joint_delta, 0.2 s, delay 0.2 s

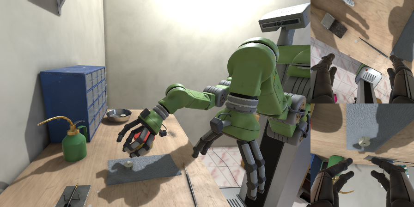R joints -37 67 5 32 150 64 88, 767 262 82, 71 32 -63, -41 91 0, 44, tips 18 -30 146, 18 30 147, -18 29 147, -18 -29 146. L joints 28 25 93 5 75 -164 164, 524 434 126, 8 4 -100, 46 -89 0, 126, tips 18 74 147, 18 -74 147, -18 -74 147, -18 74 147. Torso joints 575. Camera 739 729 376, -12 -95 -29, -99 11 5

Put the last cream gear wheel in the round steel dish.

R494513465480507441534501t500499500i500500500m500500500r500500500 L500500501499500500500500
